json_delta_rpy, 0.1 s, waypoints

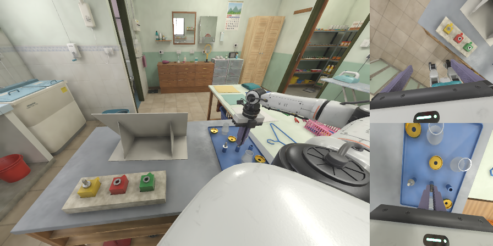R 196 -639 77, 0 0 -100, -72 -70 0, 11. L 426 112 392, 0 0 -100, 0 -100 0, 128. Base. Head -52 34. Camera 125 -69 535, 51 -65 -57, -78 -62 0

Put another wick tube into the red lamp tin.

{"right": {"position": {"x": 0.4, "y": -0.3, "z": 22.8}, "rotation": {"roll": -0.2, "pitch": -0.2, "yaw": 0.0}, "grip": 0.00}, "left": {"position": {"x": -0.1, "y": 0.1, "z": -0.2}}, "base": {"forward": -0.1, "left": 0.1, "turn_left": 0.0}, "head": {"pan": 0.1, "tilt": 0.0}}
